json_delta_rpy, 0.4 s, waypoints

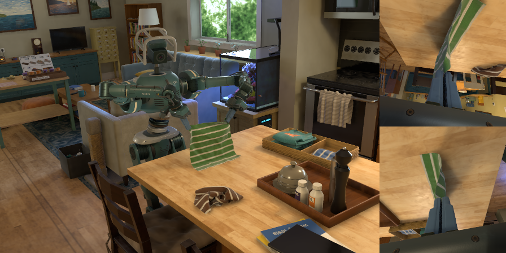R 489 -120 217, 7 41 -91, -100 -1 -9, 2. L 497 132 196, 6 -71 -70, 100 0 8, 3. Base. Camera 1942 -1122 843, -77 54 -33, 59 81 -5

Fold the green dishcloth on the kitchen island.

{"right": {"position": {"x": -35.7, "y": -0.9, "z": -25.2}, "rotation": {"roll": -0.1, "pitch": -1.4, "yaw": -0.1}, "grip": 0.00}, "left": {"position": {"x": -34.3, "y": 0.4, "z": -24.2}, "rotation": {"roll": -0.1, "pitch": -1.4, "yaw": -0.3}, "grip": 0.05}, "base": {"forward": 0.1, "left": -0.1, "turn_left": 0.0}}
